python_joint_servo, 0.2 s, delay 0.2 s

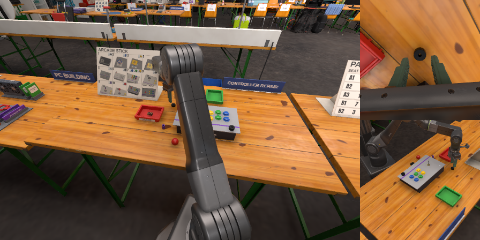R joints -45 53 49 0 78 -28, 572 415 54, 0 0 -100, 95 -31 0, 38. Torso joints 380. Base. Camera -93 40 569, 67 33 -67, 45 -90 0
arm.servo_j([-0.780, 0.919, 0.856, 0.001, 1.364, -0.481])
arm.gripper.move(0.038)
torso.move(0.380)
base.move(0.000, 0.000, 0.000)

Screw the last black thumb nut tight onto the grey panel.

arm.servo_j([-0.780, 0.945, 0.891, 0.001, 1.303, -0.481])
